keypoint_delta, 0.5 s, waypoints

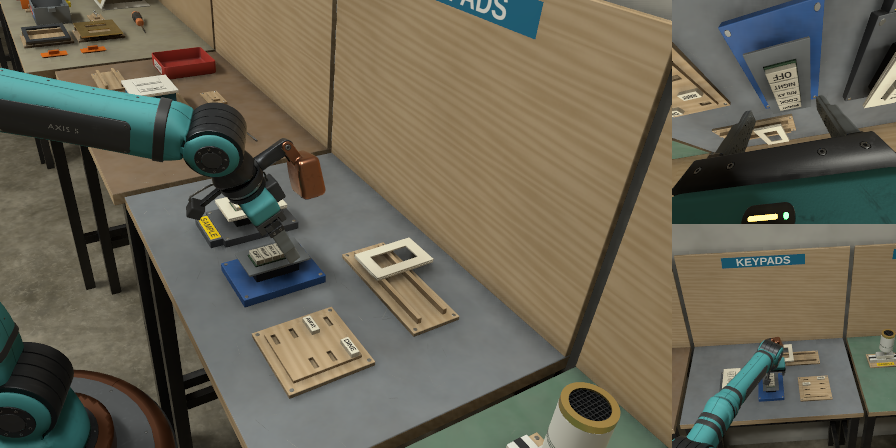R -72 589 833, 38 90 21, -48 0 87, 86. Camera 670, 2 55 83, 100 -4 0

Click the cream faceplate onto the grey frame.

R687518525499501502497501501
